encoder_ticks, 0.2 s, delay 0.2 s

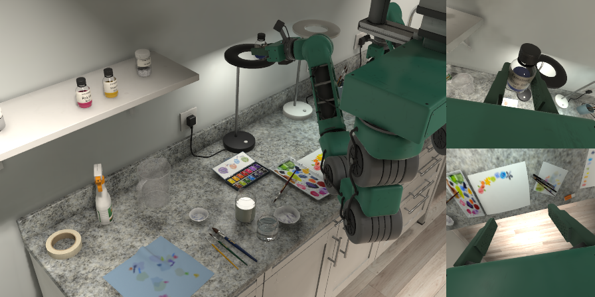R joints 33 1 93 21 115 153 82, 435 -520 348, 0 0 -100, 0 -100 0, 104. L joints -35 -8 86 51 121 78 7, 606 -27 553, 95 0 -31, 0 -100 0, 38. Torso joints 580. Base. Camera -364 1072 1198, 58 -57 -58, -69 -72 1
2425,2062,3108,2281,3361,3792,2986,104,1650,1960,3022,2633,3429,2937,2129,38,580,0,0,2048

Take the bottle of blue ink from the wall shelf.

2348,1942,3145,2371,3347,3807,3068,57,1633,1852,2985,2724,3413,2894,2192,30,578,0,0,2048
